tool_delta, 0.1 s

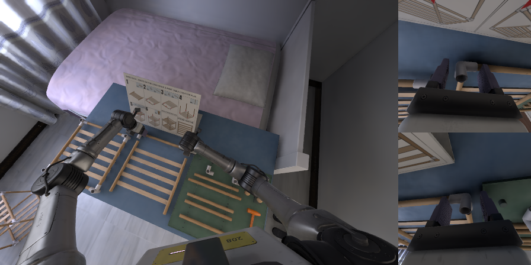R -58 752 185, -7 100 2, 94 7 -33, 60. L -358 751 295, 9 100 -3, 94 -10 -33, 60. Base. Camera 784, 0 93 36, 100 0 0

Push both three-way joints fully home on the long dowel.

R501498501514500500500 L499502501486501500500 B500500500
